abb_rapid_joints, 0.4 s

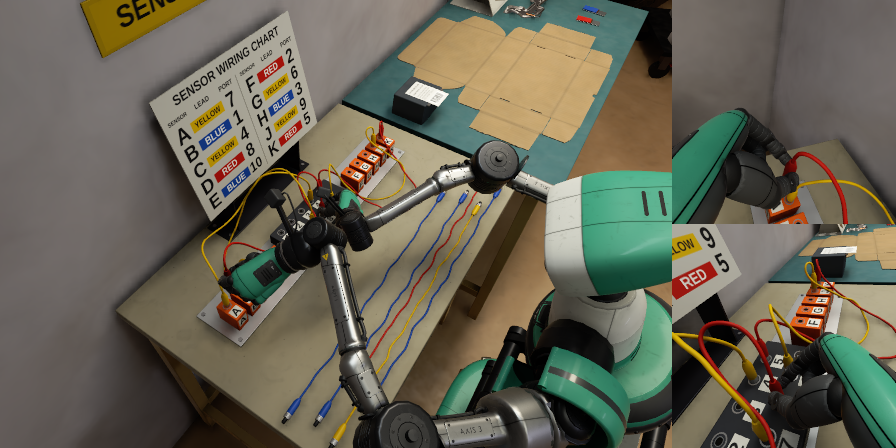R joints 120 -2 -108 66 -124 100 -14, 695 -9 917, 70 0 -71, 4 -100 4, 0, tips 18 39 123, 15 60 125, 6 45 62, -10 43 56, -22 42 50. L joints 132 51 -100 95 51 -93 140, 685 322 1048, 70 -4 -71, -6 -100 0, 2, tips 15 -35 124, 16 -59 125, 7 -45 63, -10 -43 55, -22 -42 50. Torso joints 131. Base. Camera 262 622 1805, 33 -53 -78, -84 -55 2
T_ROB_R: MoveAbsJ [119.6,-1.6,-107.6,66.2,-123.9,100.3,-13.8], vmax, fine, tool0;
T_ROB_R: g_MoveTo 0.0;
T_ROB_R: Set_thumb [18.2,39.4,123.4];
T_ROB_R: Set_index [15.5,60.5,125.2];
T_ROB_R: Set_middle [6.4,45.3,62.3];
T_ROB_R: Set_ring [-10.1,43.2,55.6];
T_ROB_R: Set_little [-22.1,42.0,50.4];
T_ROB_L: MoveAbsJ [132.2,50.7,-100.2,94.8,51.4,-92.9,140.2], vmax, fine, tool0;
T_ROB_L: g_MoveTo 1.9;
T_ROB_L: Set_thumb [15.3,-35.3,123.9];
T_ROB_L: Set_index [15.7,-59.0,125.5];
T_ROB_L: Set_middle [6.5,-45.4,62.7];
T_ROB_L: Set_ring [-9.9,-43.1,55.4];
T_ROB_L: Set_little [-21.8,-41.9,50.3];
Set_torso [130.6];
Set_base [0.0,0.0,0.0];

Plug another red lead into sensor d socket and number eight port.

T_ROB_R: MoveAbsJ [119.5,-1.5,-107.7,66.6,-124.0,100.3,-13.3], vmax, fine, tool0;
T_ROB_R: g_MoveTo 2.4;
T_ROB_R: Set_thumb [18.5,36.2,123.9];
T_ROB_R: Set_index [15.3,63.5,125.6];
T_ROB_R: Set_middle [6.3,45.4,62.4];
T_ROB_R: Set_ring [-10.2,43.5,55.5];
T_ROB_R: Set_little [-21.7,42.0,50.3];
T_ROB_L: MoveAbsJ [132.1,50.7,-100.3,94.7,51.4,-92.8,140.3], vmax, fine, tool0;
T_ROB_L: g_MoveTo 0.1;
T_ROB_L: Set_thumb [17.5,-45.4,120.9];
T_ROB_L: Set_index [17.0,-49.5,122.4];
T_ROB_L: Set_middle [6.5,-45.4,62.6];
T_ROB_L: Set_ring [-10.0,-43.3,55.0];
T_ROB_L: Set_little [-21.5,-41.9,50.4];
